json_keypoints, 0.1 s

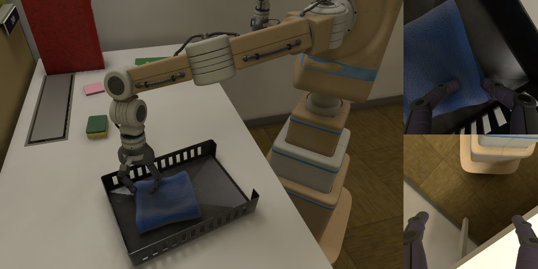R 335 -154 119, 0 0 -100, 0 100 0, 126, tips 0 -74 146, 0 74 147. L 335 643 31, -11 11 -99, 91 41 -5, 34, tips 0 26 146, 0 -25 146. Camera -76 1031 672, 39 -67 -64, -86 -50 0
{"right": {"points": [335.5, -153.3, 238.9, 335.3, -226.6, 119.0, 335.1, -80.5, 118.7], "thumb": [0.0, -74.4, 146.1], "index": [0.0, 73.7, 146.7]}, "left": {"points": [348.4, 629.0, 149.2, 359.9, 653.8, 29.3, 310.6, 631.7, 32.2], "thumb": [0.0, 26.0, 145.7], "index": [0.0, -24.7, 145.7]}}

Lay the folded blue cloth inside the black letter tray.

{"right": {"points": [335.4, -153.5, 238.8, 335.3, -226.7, 118.9, 335.2, -80.6, 118.7], "index": [0.0, 73.6, 146.8]}, "left": {"points": [345.5, 627.9, 148.2, 341.5, 645.7, 29.1, 323.3, 637.5, 30.2], "thumb": [0.0, 2.0, 135.7], "index": [0.0, 9.3, 130.7]}}
